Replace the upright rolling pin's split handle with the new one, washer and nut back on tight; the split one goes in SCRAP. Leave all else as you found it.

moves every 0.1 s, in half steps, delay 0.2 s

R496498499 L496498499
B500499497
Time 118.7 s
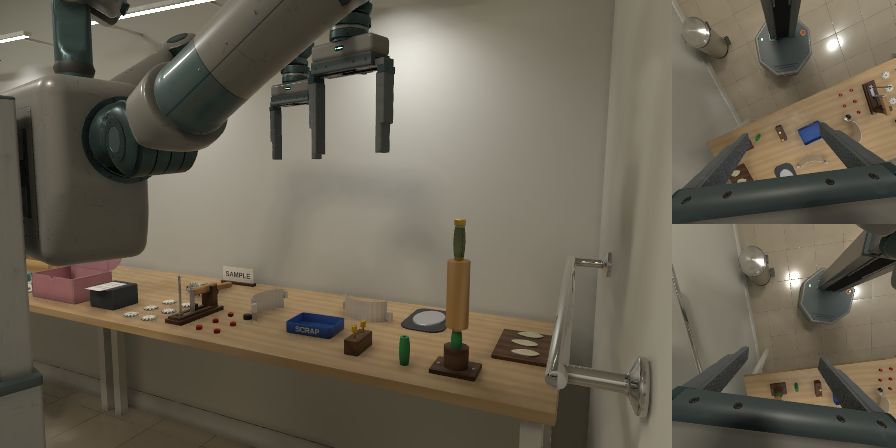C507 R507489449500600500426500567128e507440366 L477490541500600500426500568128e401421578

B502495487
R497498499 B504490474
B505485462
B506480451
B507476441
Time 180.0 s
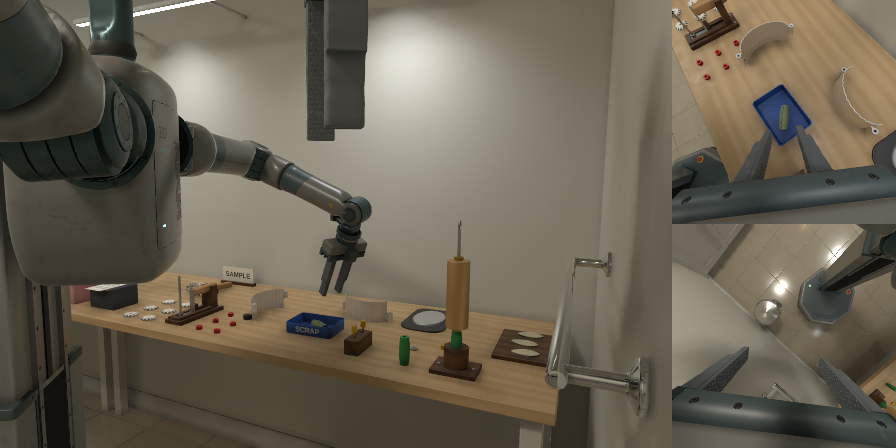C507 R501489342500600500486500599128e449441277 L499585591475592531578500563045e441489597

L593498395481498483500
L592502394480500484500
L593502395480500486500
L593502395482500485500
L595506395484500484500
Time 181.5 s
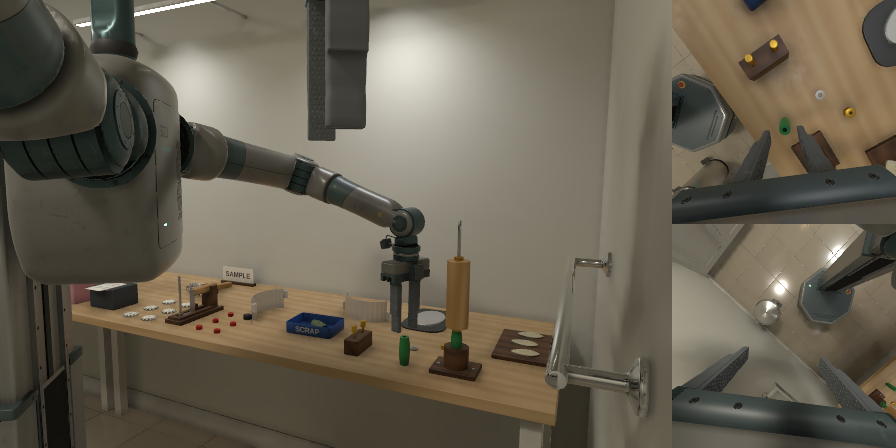C507 R501489341500600500486500599128e449441277 L544596542500600500577500563048e474499581

hold
hold
L498518501
L500536500
L500558500
L501566502
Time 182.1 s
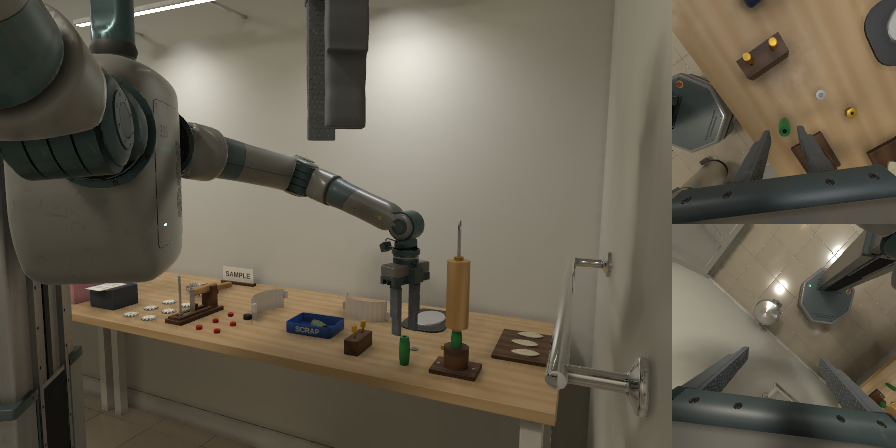C507 R501489341500600500486500599128e449441277 L545598542500600500577500563048e475500581

L501560502
L498546501
L498526501
L498514501
hold
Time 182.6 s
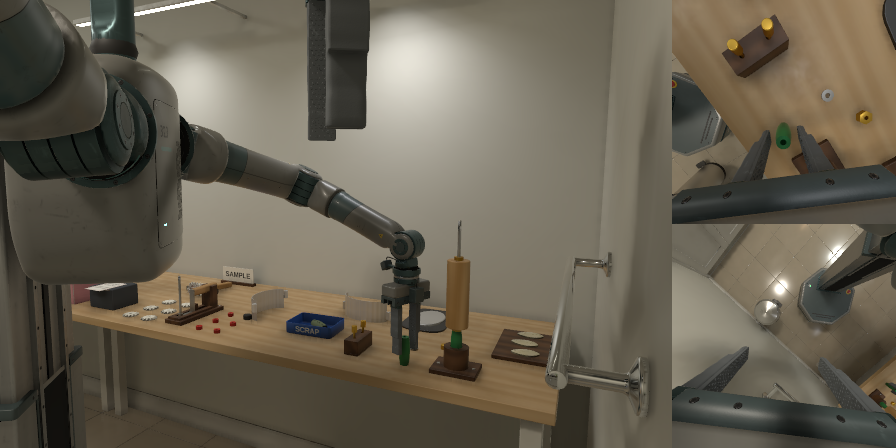C507 R501489341500600500486500599128e449441277 L545610542500600500577500563048e476506578

hold
hold
L498498501500500500460
L498498501500500500460
L498498501500500500466
hold
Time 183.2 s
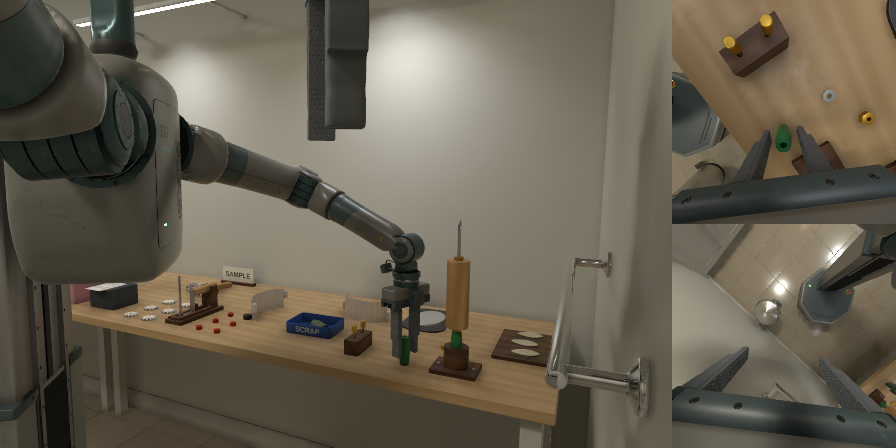C507 R501489341500600500486500599128e449441277 L545611542500600500577500563034e477507578

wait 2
L497478499e504486501
L497456499e500474506
L498424501e495456515
L496400501
L498378501
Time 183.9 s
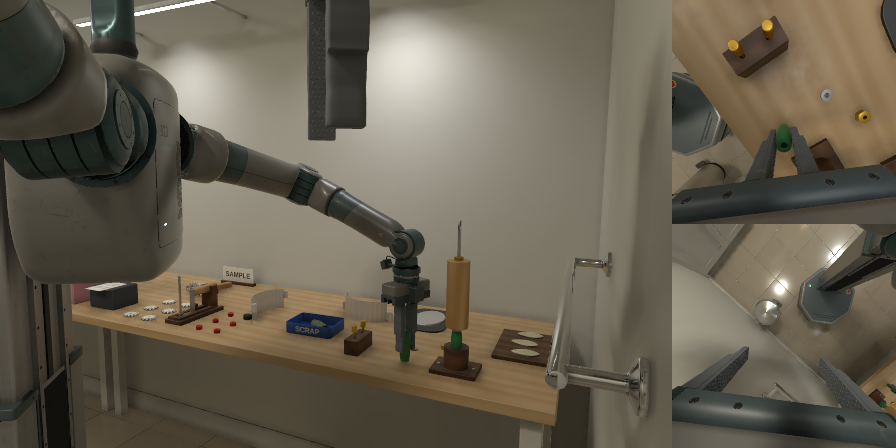C507 R501489341500600500486500599128e449441277 L545607542500600500577500563025e477505578

L497364499
L498358501
L498356501
L498354501e493434509
L498354501
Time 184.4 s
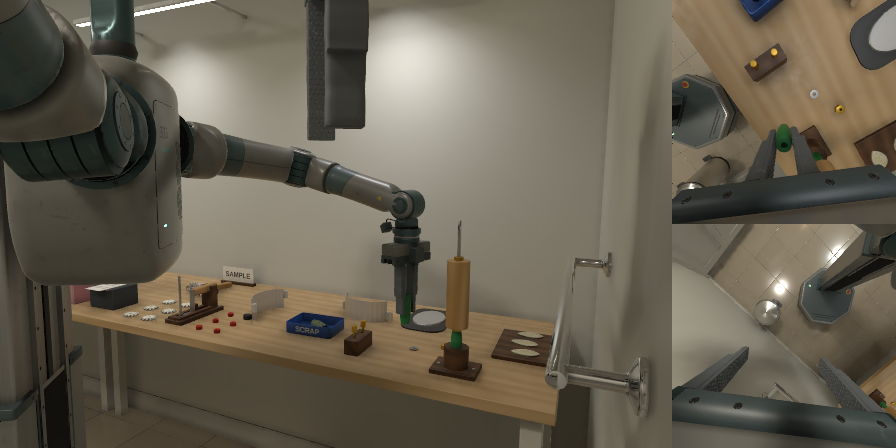C507 R501489341500600500486500599128e449441277 L545578542500600500577500563025e473492583

L499354498
L501356497
L506356498
L511356496
L517358494e521436480
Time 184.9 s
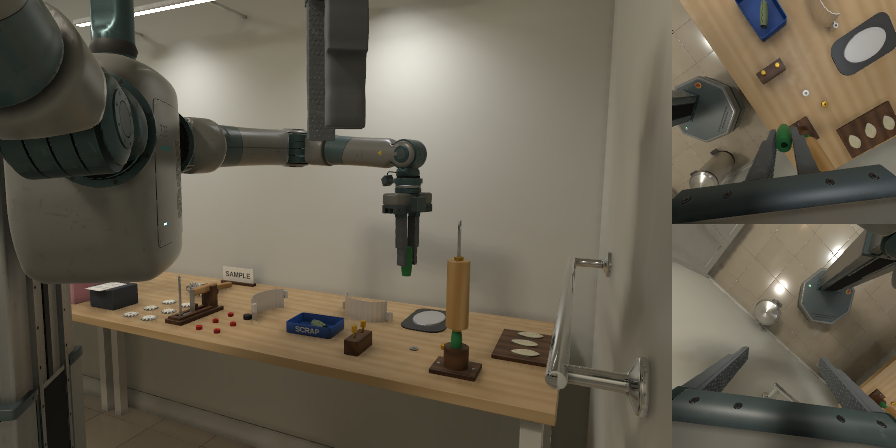C507 R501489341500600500486500599128e449441277 L545551542500600500577500563025e471481584

L525362491
L540374486
L555390481
L579408472
L596426466
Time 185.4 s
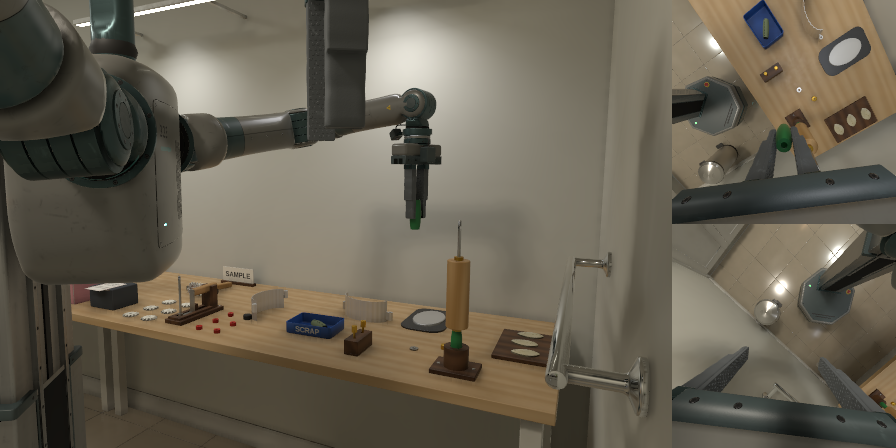C507 R501489341500600500486500599128e449441277 L552521540500600499577501563025e478466578

L602448464
L594470467
L570500477
L546526486
L521540495
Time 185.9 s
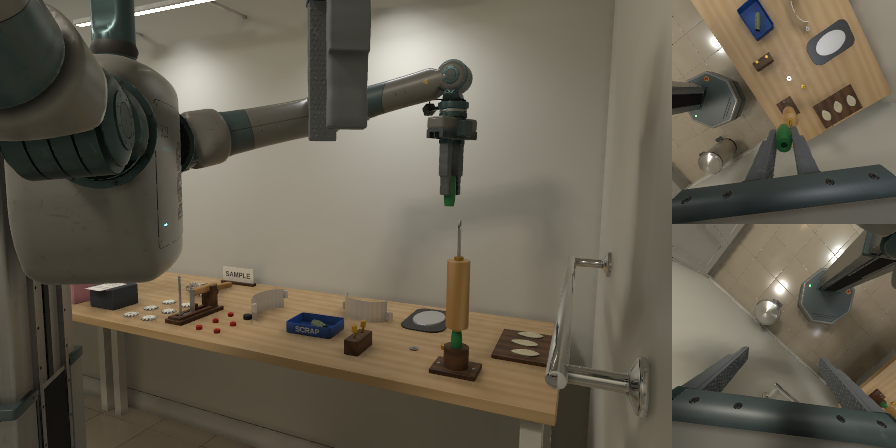C507 R502489341500600500486500599128e449441277 L570510533499600499577501563025e491460565

L506540500
L499526503
hold
hold
hold
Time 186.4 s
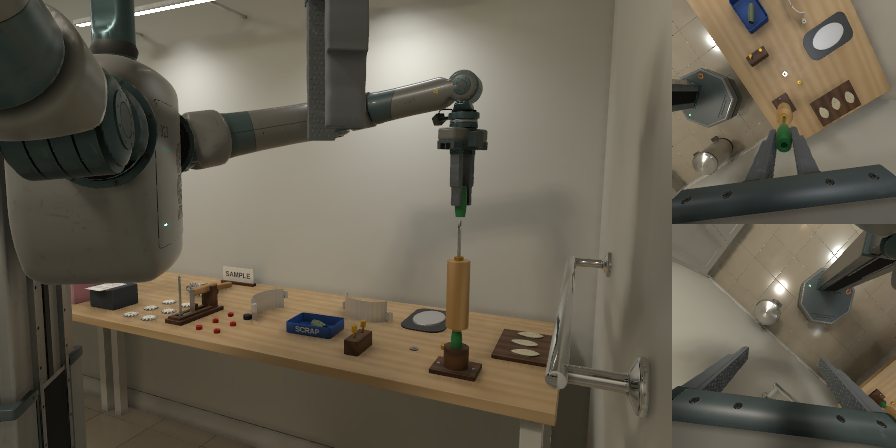C507 R501489341500600500486500599128e449441277 L575517532500600500577500563025e496463561

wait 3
L497500503
hold
hold
L496498501
hold
hold
L496504501
L496512501
L496518501
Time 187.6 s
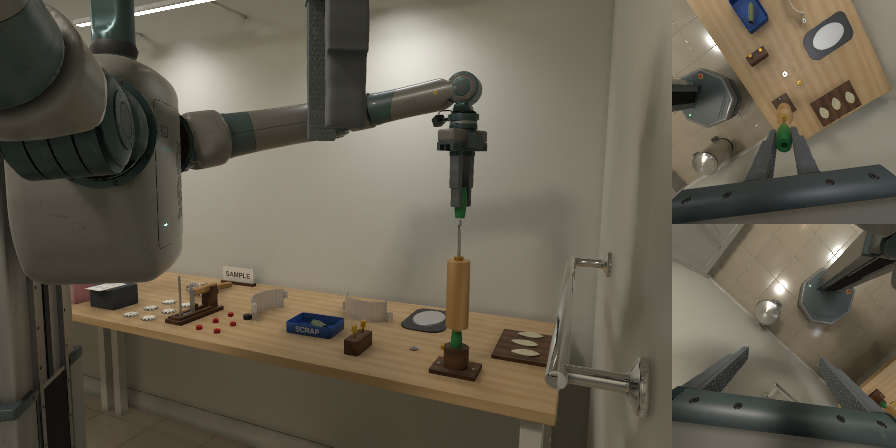C507 R501489341500600500486500599128e449441277 L575517532500600500577500563025e496464561

L498518501
L498512501
hold
hold
hold
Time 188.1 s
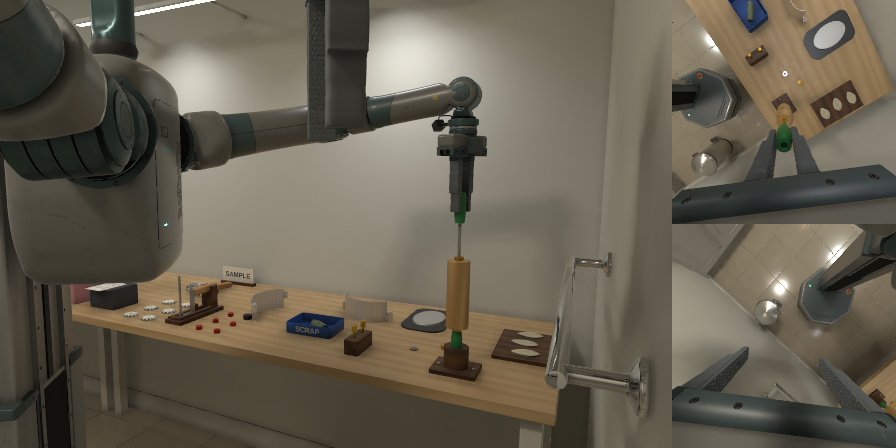C507 R501489341500600500486500599128e449441277 L575521532500600500577500563025e495465562

L496514501
L496532501
L496556501
L496570501
L498576501
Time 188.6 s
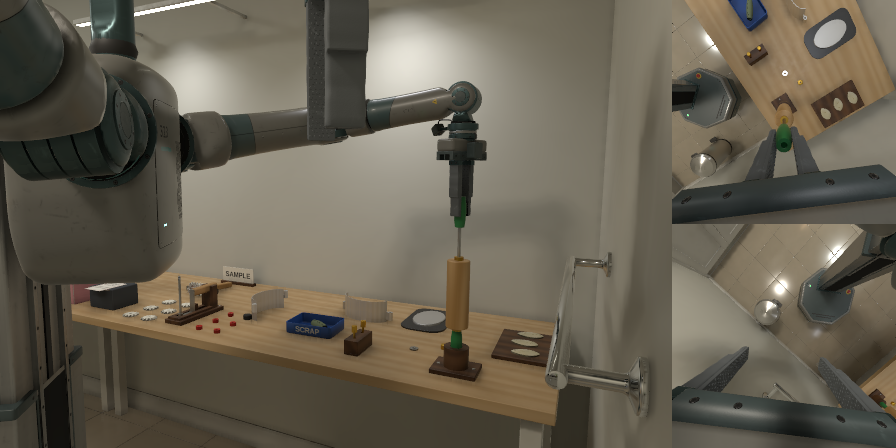C507 R501489341500600500486500599128e449441277 L575524532500600500577500563025e495466562

L498570501
L498556501
L496540501
L496524501
L496512501500500500519
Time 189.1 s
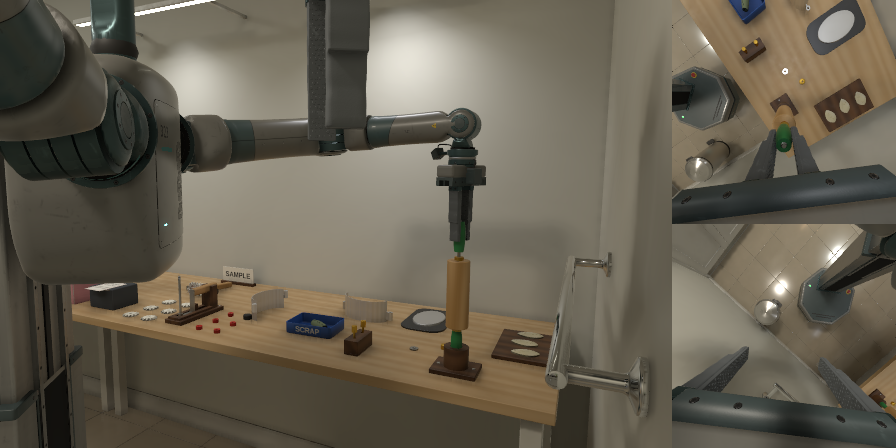C507 R501489341500600500486500599128e449441277 L575538532500600500577500563025e495474563

hold
hold
hold
hold
hold
L498478501e501486496
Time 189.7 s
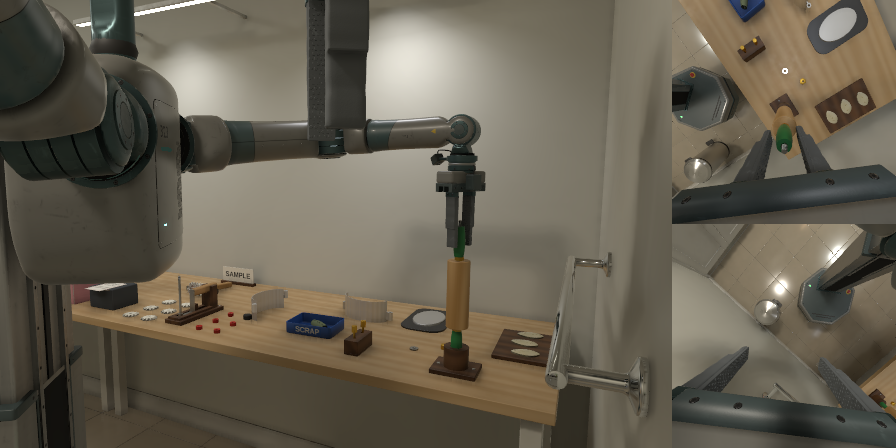C507 R501489341500600500486500599128e449441277 L575541532500600500577500563044e495476564

L498454501e502472493
L498424501
L496406501
L493402505
L487414517
L475446543
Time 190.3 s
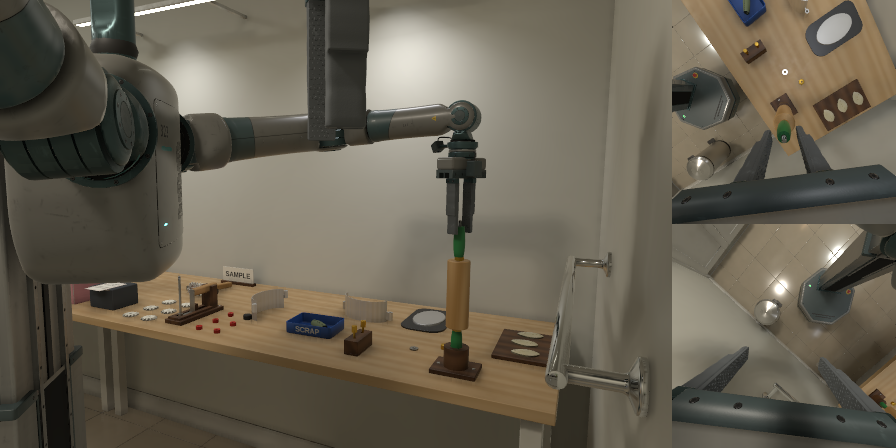C507 R501489341500600500486500599128e449441277 L575529532500600500577500563044e495468563

L461482569
L448520593
L439546604
L439570604
L443586596
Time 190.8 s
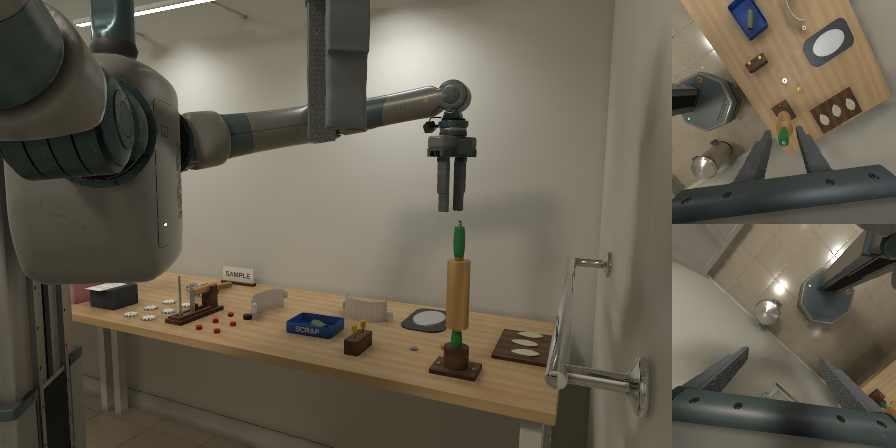C507 R501489341500600500486500599128e449441277 L570521541500600500577500563044e489466568

L451604583
L458616568
L468626554
L476632540e479556518
L483636529e486556509
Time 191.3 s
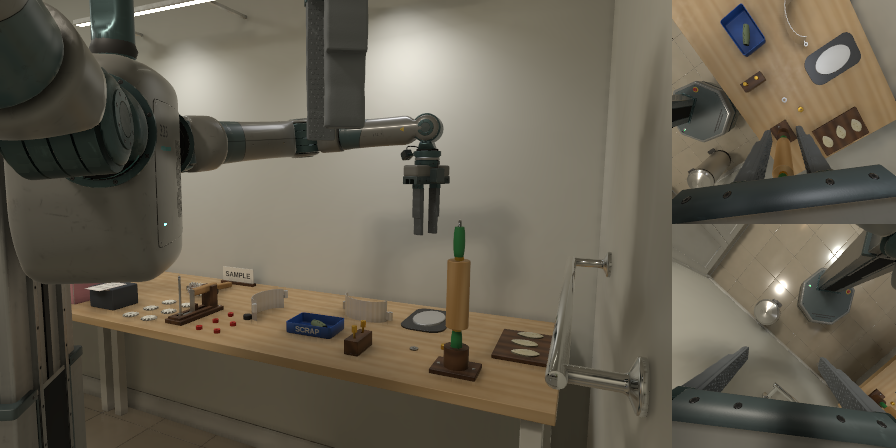C507 R501489341500600500486500599128e449441277 L559540561500600500577500563044e476476581

L486638520e496554501
L489640512e503558497
L493640509e509560490
L495642504e512564485
L496640501
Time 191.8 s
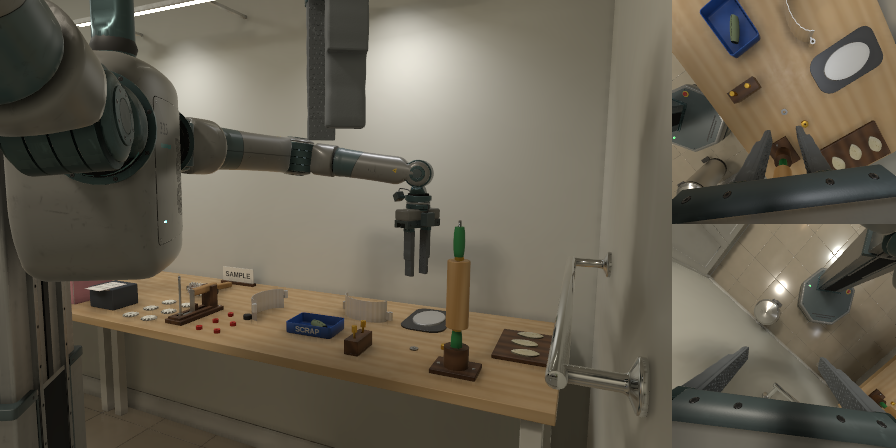C507 R501489341500600500486500599128e449441277 L555572567499600500577501563044e473490583

L498636501
L498630501
L498608501
L497586499
L498562501
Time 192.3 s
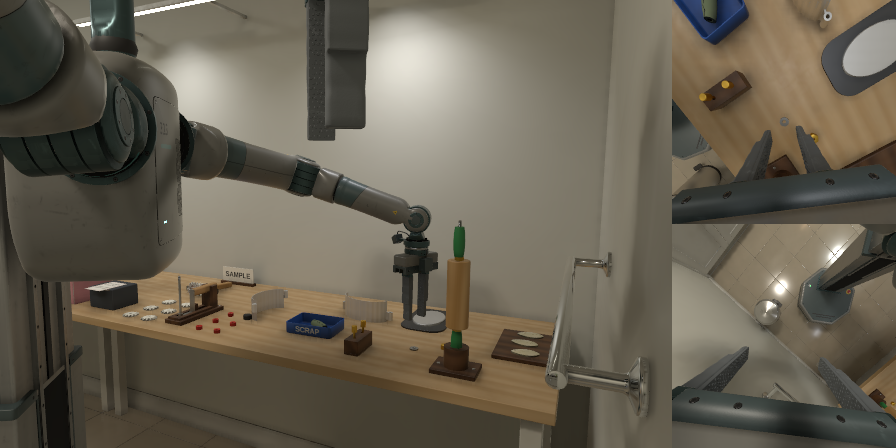C507 R501489341500600500486500599128e449441277 L555598568499600500577501563044e476501579

L497544499
L498526501
hold
hold
hold
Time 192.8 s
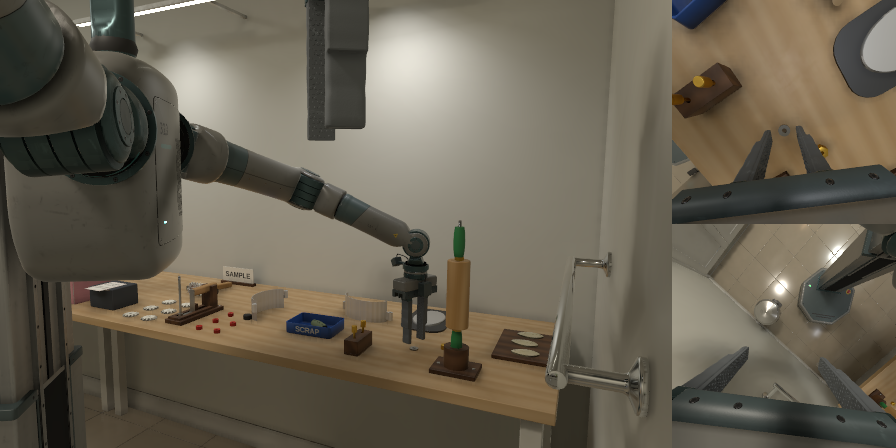C507 R501489341500600500486500599128e449441277 L555613568500600500577501563044e478509576

hold
hold
L499496498
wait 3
L499510498
L499520496
L499526496
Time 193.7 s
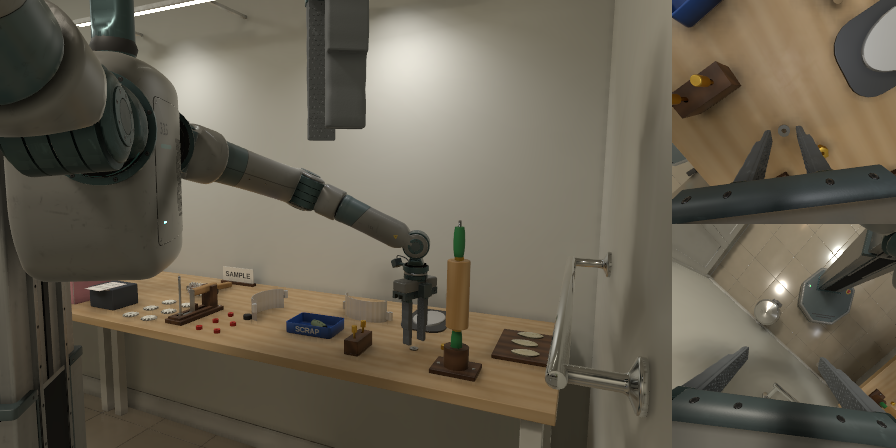C507 R501489341500600500486500599128e449440277 L555613568500600500577500563044e478509576

L499524496
L499516498
L500510500
hold
hold
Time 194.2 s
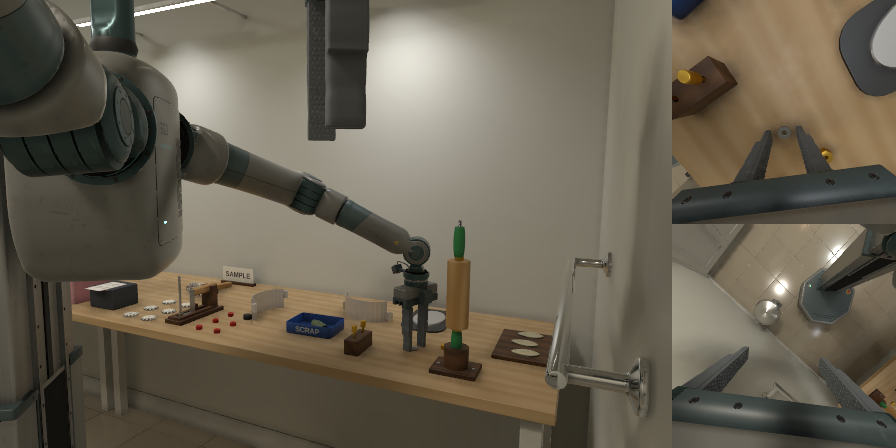C507 R501489341500600500486500599128e449440277 L555618567500600500577500563044e479512574

hold
L498498501500500500460
L498498501500500500460
L497498499500500500476
hold
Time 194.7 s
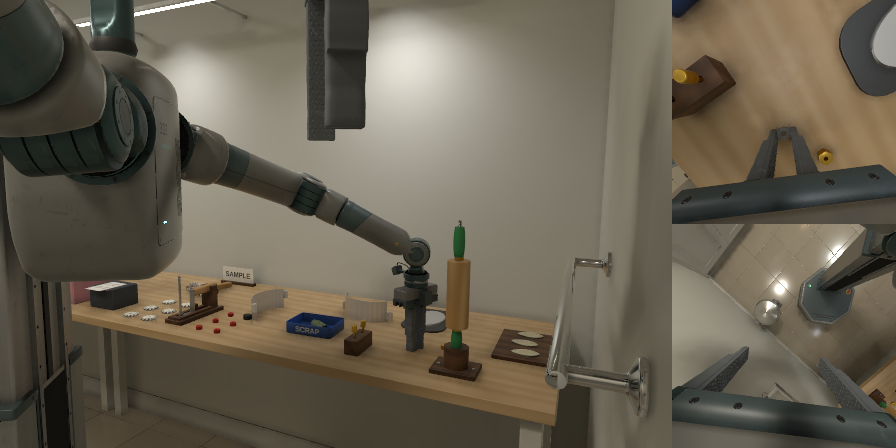C507 R501489341500600500486500599128e449440277 L555618567500600500577500563022e479512574

hold
hold
L498480501
L498458501
L498422501
L498398501
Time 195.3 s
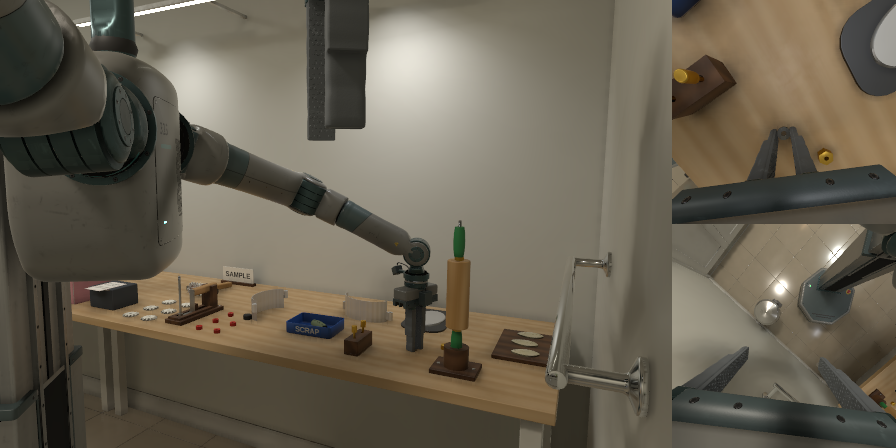C507 R501489341500600500486500599128e449440277 L555617567500600500577500563022e479511575

L497374499e485432529
L496362499
L496356499
L497354499
L497354499
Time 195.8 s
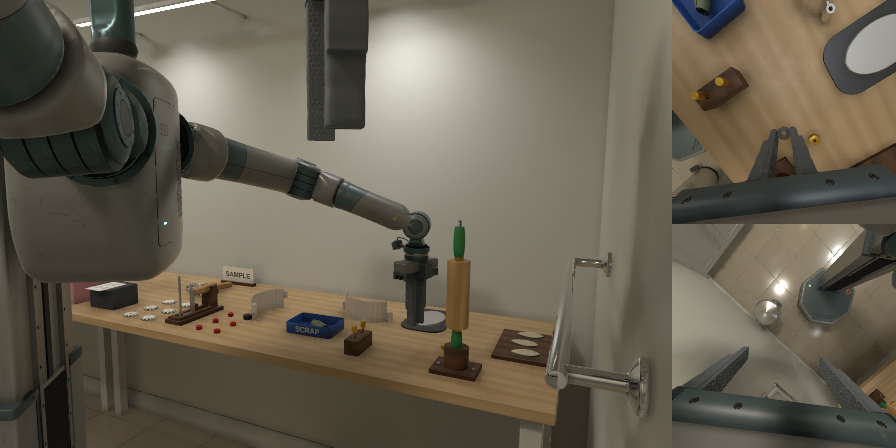C507 R501489341500600500486500599128e449441277 L555597567501600500577499563022e476500580

L501354496
L502354493
L504356488e505434496
L508356480
L513358472
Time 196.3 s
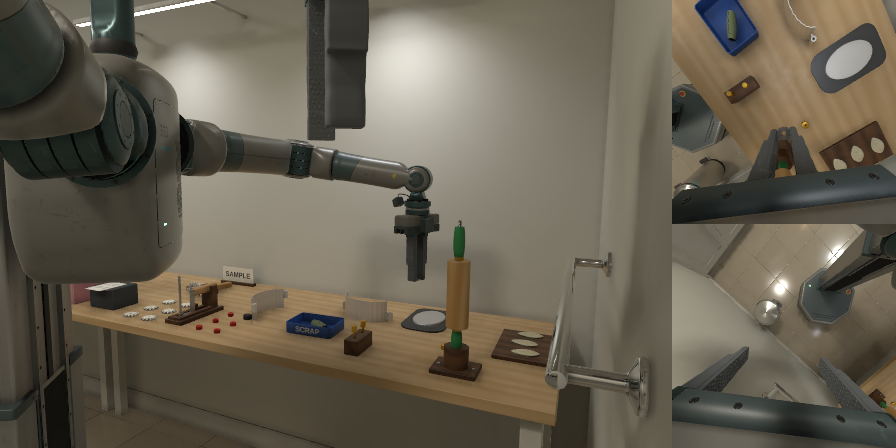C507 R501489341500600500486500599128e449441277 L556563566500600500577500563022e472484584

L520360461
L525366451
L533378436
L542392422
L552408406
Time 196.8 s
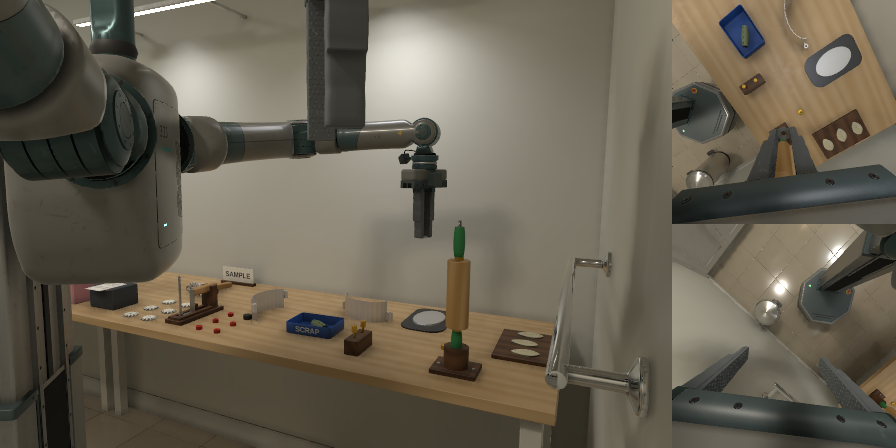C507 R501489341500600500486500599128e449441277 L559537560500600500577500563022e476474581

L555422398
L555444396
L550466406
L535500431
L523524456
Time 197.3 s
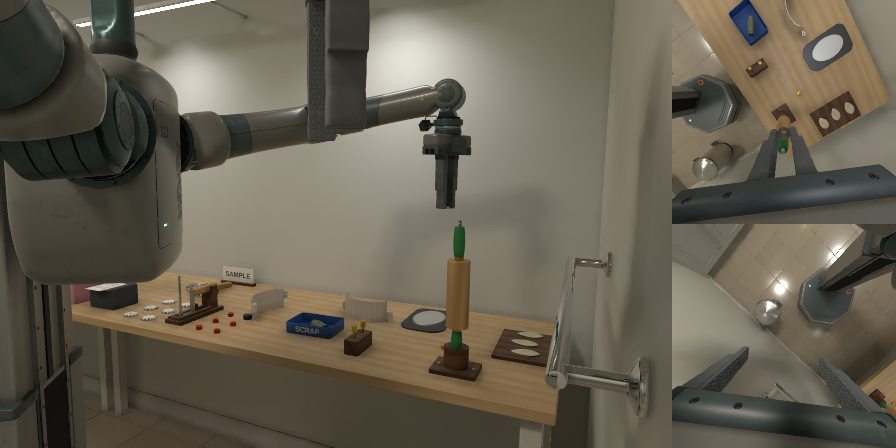C507 R501489341500600500486500599128e449441277 L570518542500600500577500563022e490465568

L510540480
L502538493
L498526501
hold
hold
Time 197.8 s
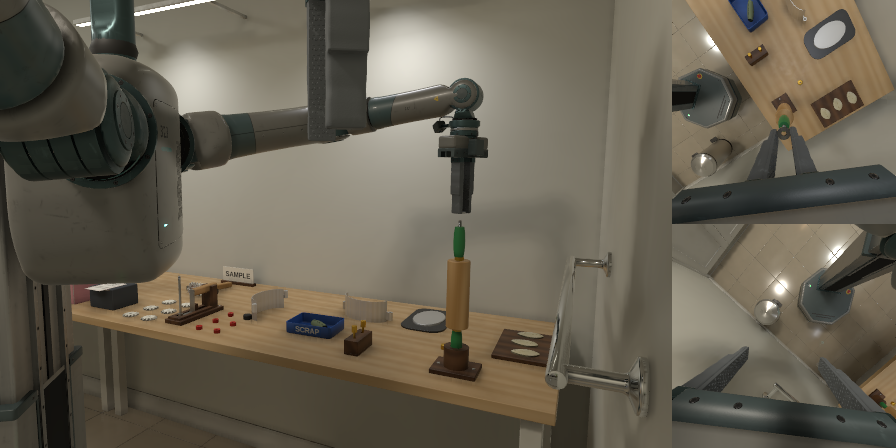C507 R501489341500600500486500599128e449441277 L575522532500600500577500563022e496466561

hold
hold
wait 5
L496508501
L497518503
L497528503
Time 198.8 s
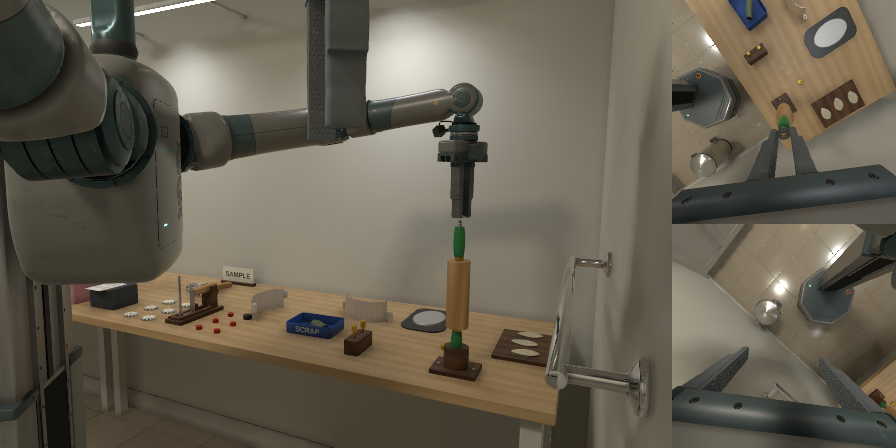C507 R501489341500600500486500599128e449441277 L575524532500600500577500563022e496467562

L499528503
L498522501
L496512501499500498520
L496504501
hold
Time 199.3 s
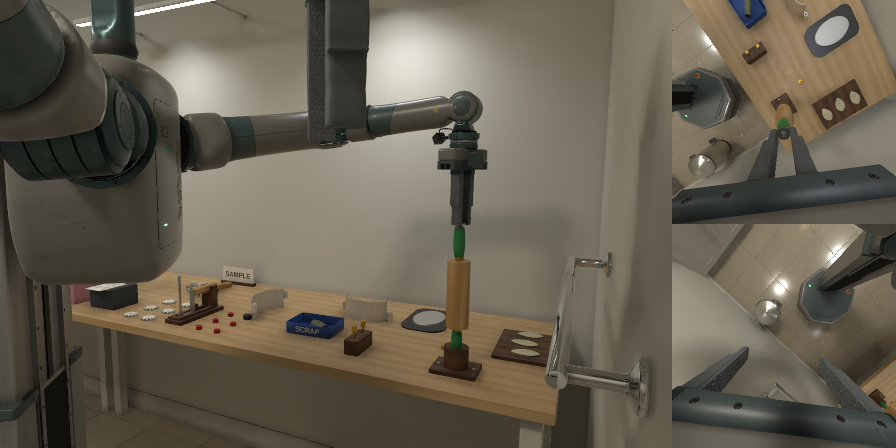C507 R501489341500600500486500599128e449441277 L575529532500600500577500563022e496470562

hold
hold
hold
L498480501
L497460503
L498442511
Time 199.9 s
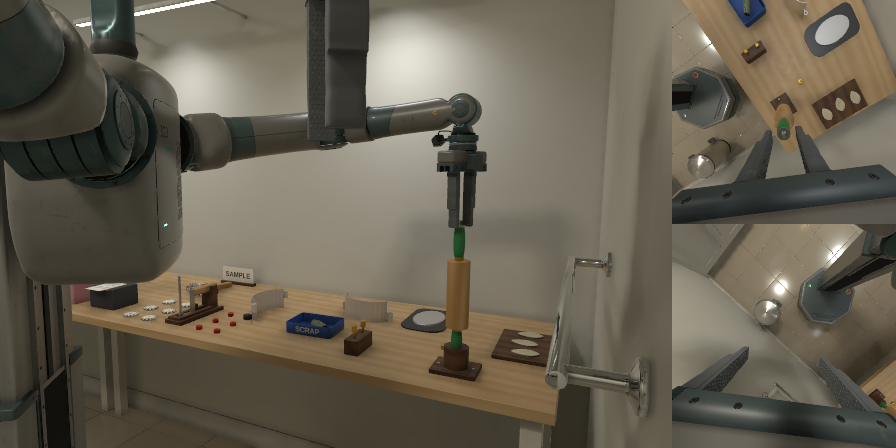C507 R501489341500600500486500599128e449441277 L575529532500600500577500563042e495470563

L497442527
L500464553
L499494583e489496512
L501528606e486514520
L501550616502500499503e486522522
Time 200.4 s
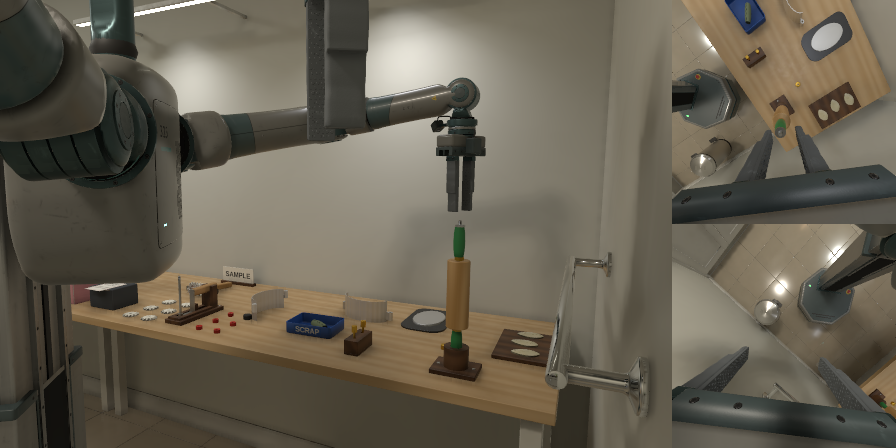C507 R501489341500600500486500599128e449441277 L575520537500600500577500563042e495466563

L500572610
L501588599
L500606578500500500500
L500618559
L498626543
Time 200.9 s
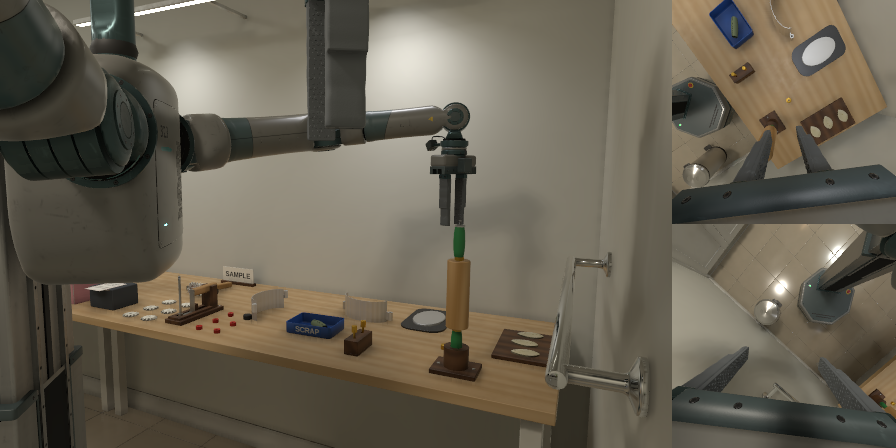C507 R501489341500600500486500599128e449441277 L576533559500600500577500563045e491471567

L498630530
L499632522
L498634513
L499634509
L498636505
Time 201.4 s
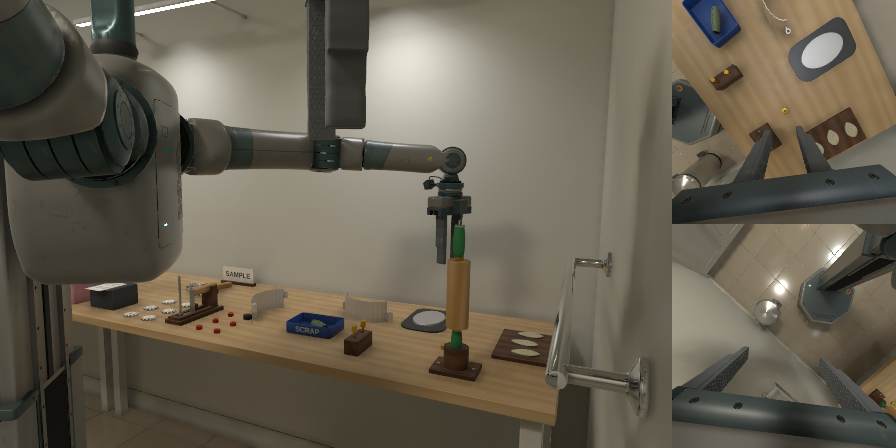C507 R501489341500600500486500599128e449441277 L576560567500600499577501563045e491484569

L497636503
L496634501
L498628501
L498618501
L497600499
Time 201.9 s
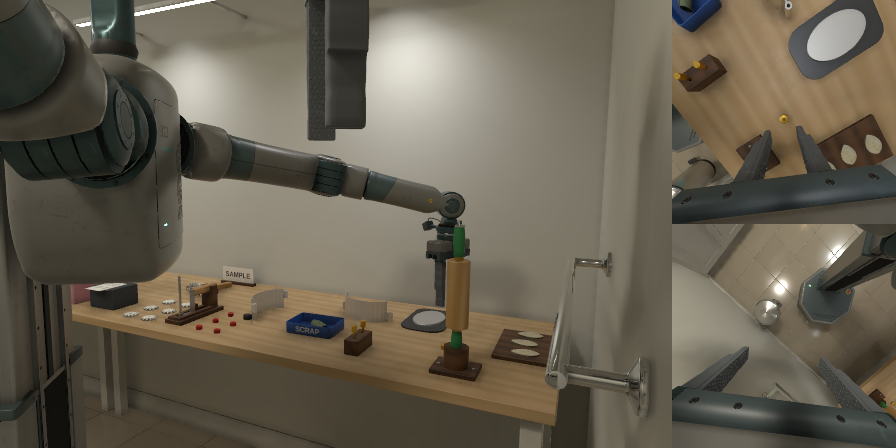C507 R501489341500600500486500599128e449441277 L576589568500600500577501563045e494499565

L497578499
L497558499
L497540499
L498524501
hold
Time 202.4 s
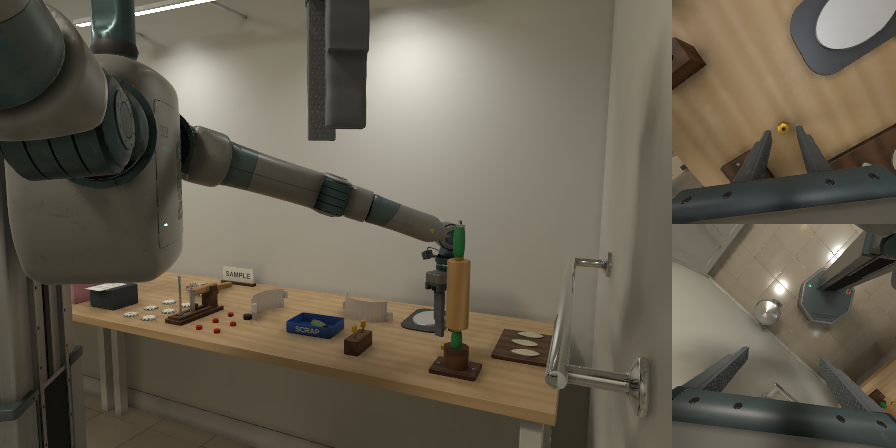C507 R501489341500600500486500599128e449441277 L577609568500600500577500563045e497513556

hold
hold
L496498499
hold
hold
hold
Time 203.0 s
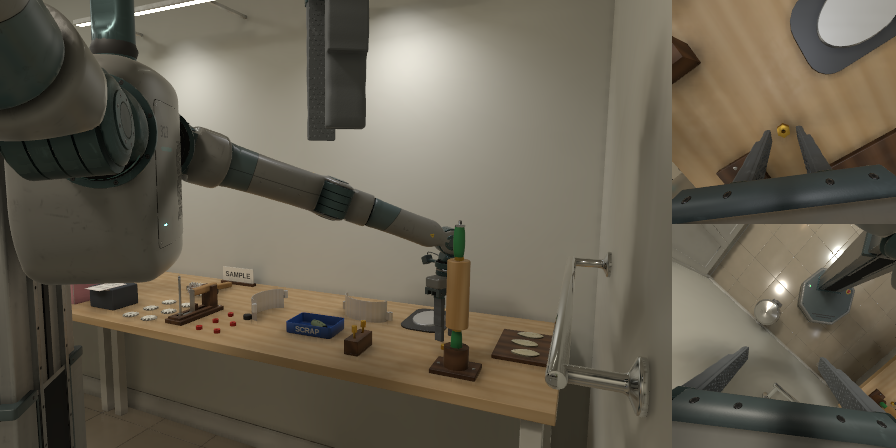C507 R501489341500600500486500599128e449441277 L577611568500600500577500563045e497514555

hold
hold
L499496498
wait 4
L497514499
L497528497500502500500
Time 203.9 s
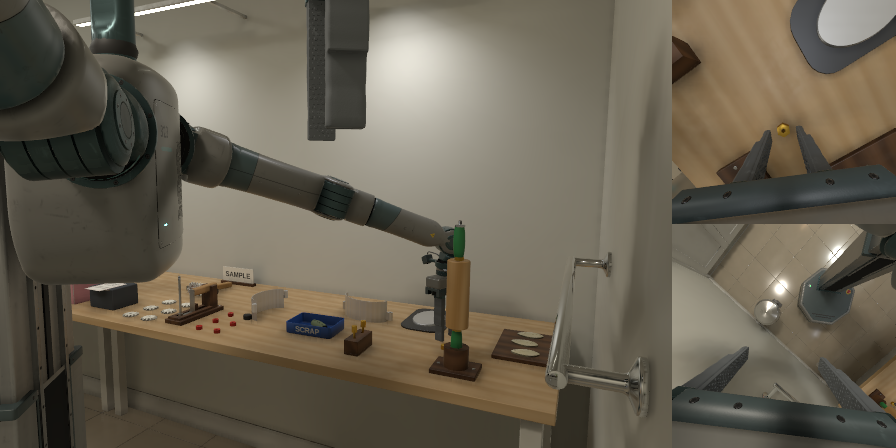C507 R501489341500600500486500599128e449441277 L577610568500600500577500563045e497513555

L497538497
L497534499
L497522499502502499500
L497512499
hold
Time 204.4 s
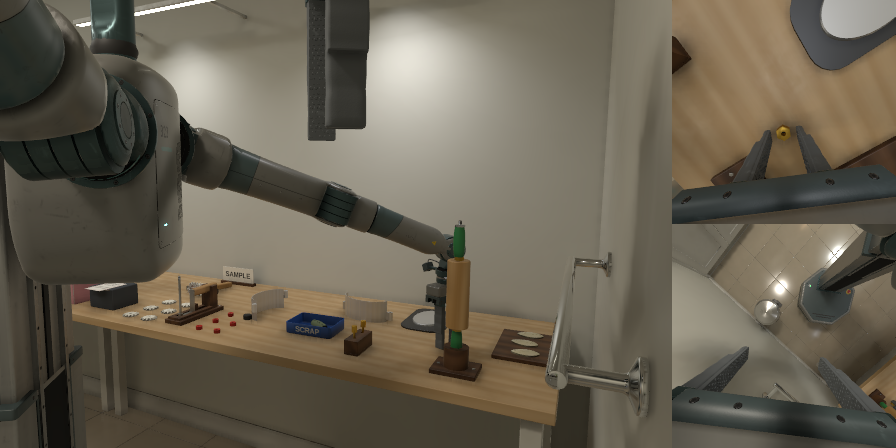C507 R501489341500600500486500599128e449441277 L577616568500600500578500563045e499517551

hold
hold
L496498499500500500460
L496498499500500500460
L496496499500500500460
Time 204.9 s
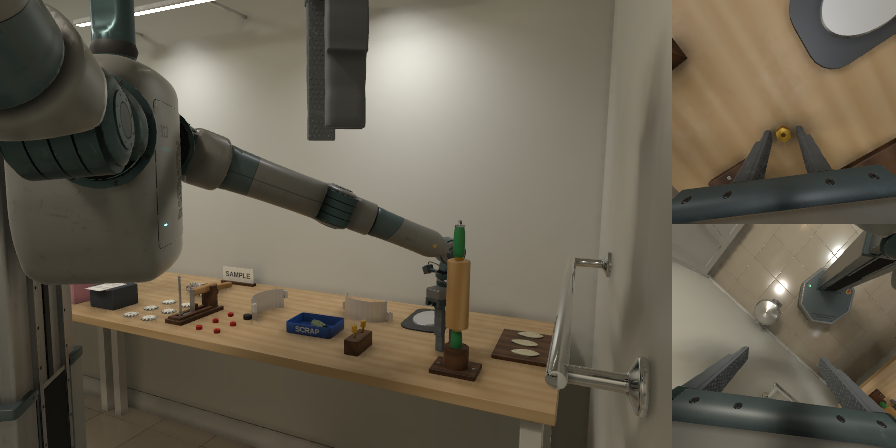C507 R501489341500600500486500599128e449441277 L577618568500600500578500562043e500518550

L496496501499500498490
L496496501499500498490
L496498501500500500490
L497498499
hold
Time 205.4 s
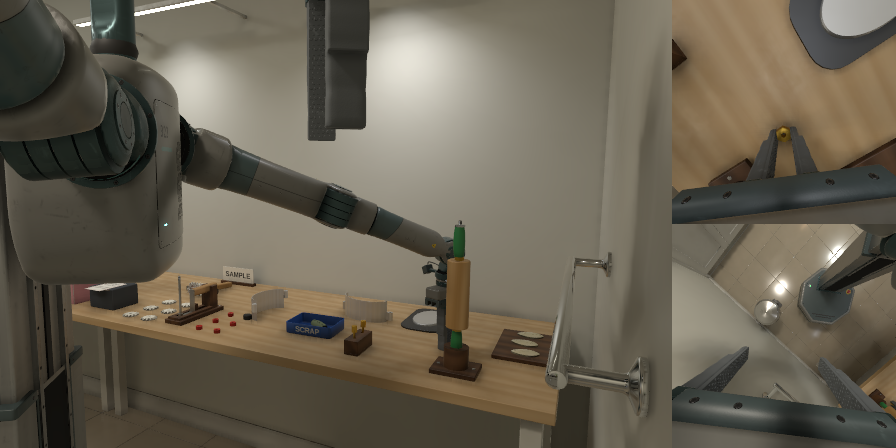C507 R501489341500600500486500599128e449441277 L577617568500600500578499562023e499518550

hold
hold
hold
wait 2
L496478499
L496456499
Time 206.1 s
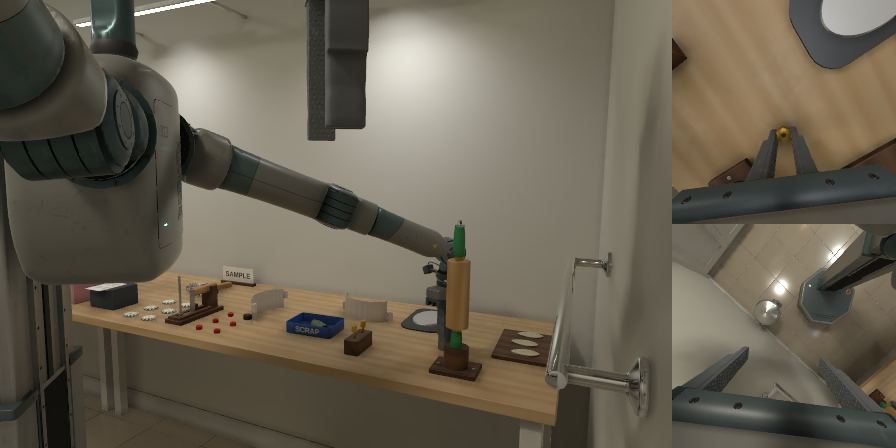C507 R501489341500600500486500599128e449441277 L577618568500600500578500562023e500518549

L496422501
L494398500
L496376499
L496364499
L497358499
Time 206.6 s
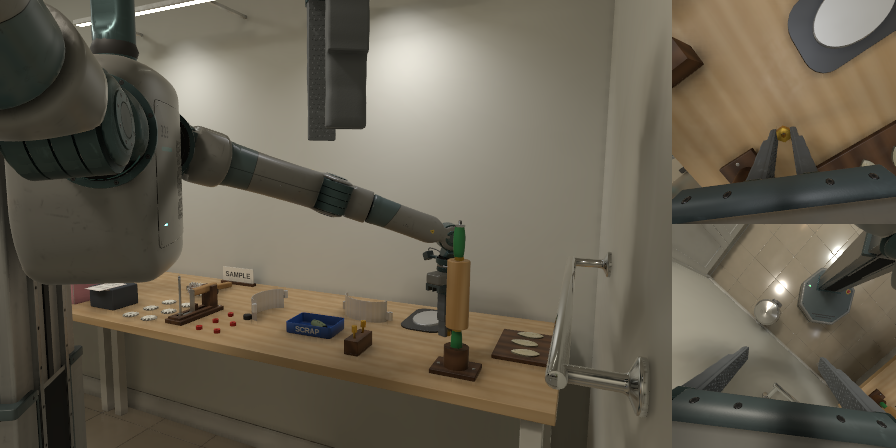C507 R501489341500600500486500599128e449441277 L577602568500600501578499562023e496508560

L497356499498498501500
L497354499e493420522
L495354498
L496354495
L495356491
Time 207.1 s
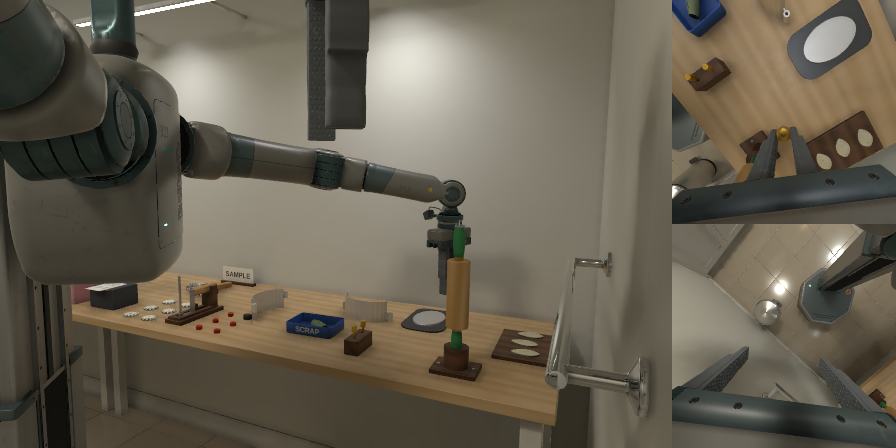C507 R501489341500600500486500599128e449441277 L577576567500600500578499563023e493495566

L497356486
L495358480
L496360472
L494364460
L495372438
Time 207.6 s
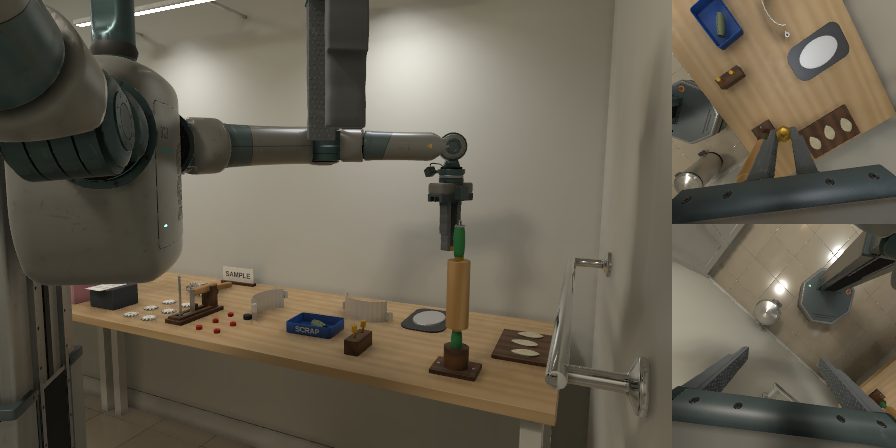C507 R501489341500600500486500599128e449441277 L577543564500600500578500563023e491477569

L493386420500498500500
L493404401
L493422388
L491446384
L493470394
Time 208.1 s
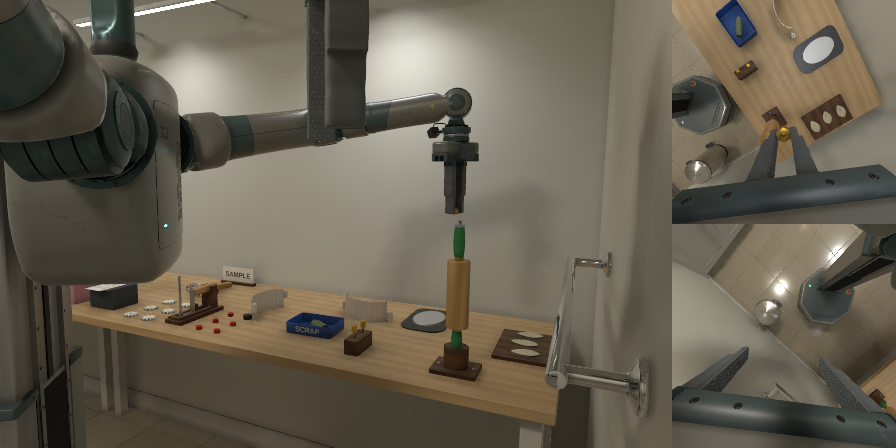C507 R501489341500600500486500599128e449441277 L576522550501600500577499563023e492467566

L492502422
L494526451
L497538478
L497538492
L497524499e504506499
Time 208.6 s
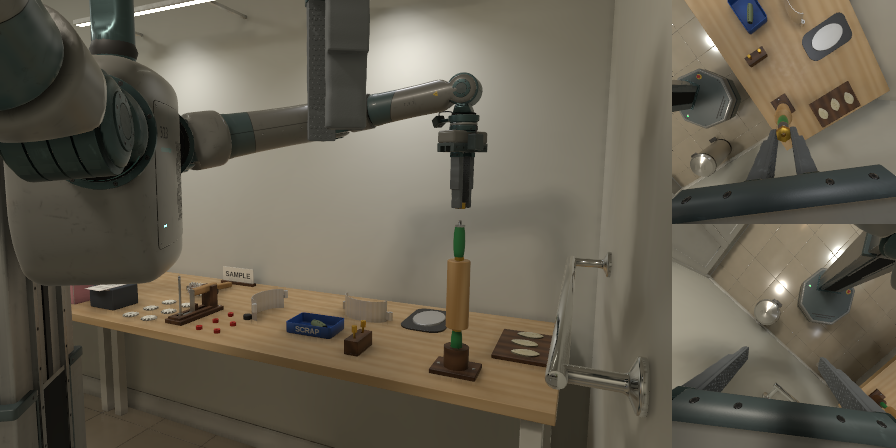C507 R501489341500600500486500599128e449441277 L575519532500600501577499563023e496464561

L496512501
hold
hold
hold
hold
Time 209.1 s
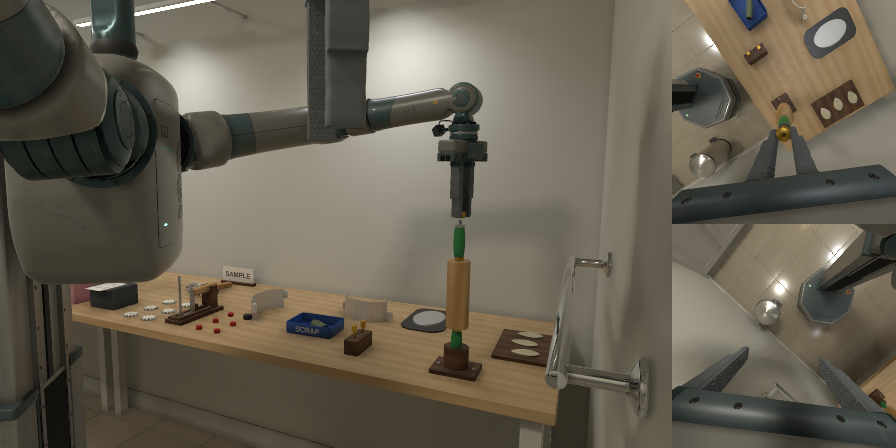C507 R501489341500600500486500599128e449441277 L575524531500600500577500563023e496466562

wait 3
L497498503
hold
hold
L499506503
L499512503
L499518503
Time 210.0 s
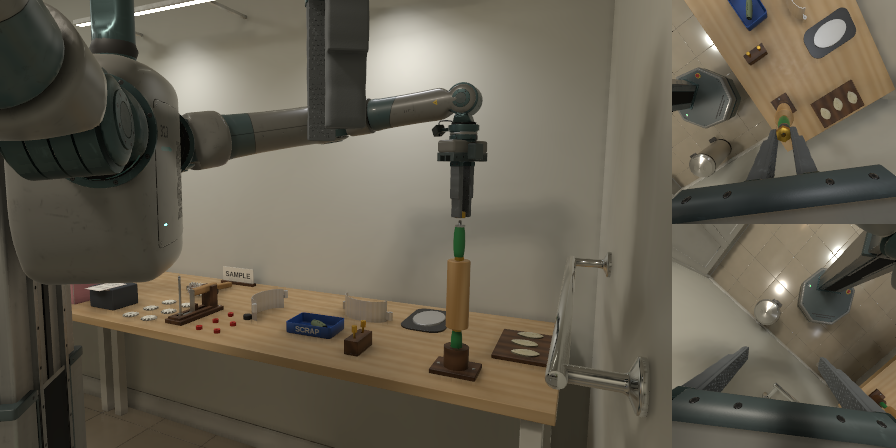C507 R501489341500600500486500599128e449441277 L575524532500600500577500563023e496466562

L498518501
L496514501
hold
hold
hold
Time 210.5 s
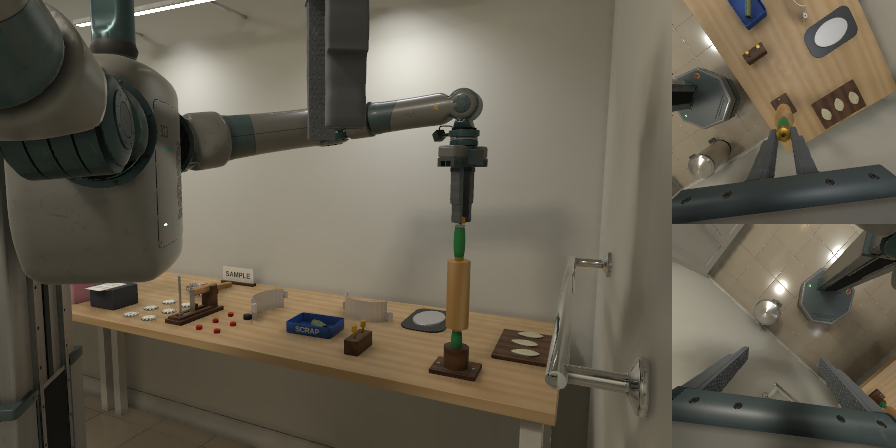C507 R501489341500600500486500599128e449441277 L575527532500600500577500563023e496467562

hold
L498504501500546500500
L498504501500592500500
L498504501500630500500
L499504503500642500500
L499504503500646500500
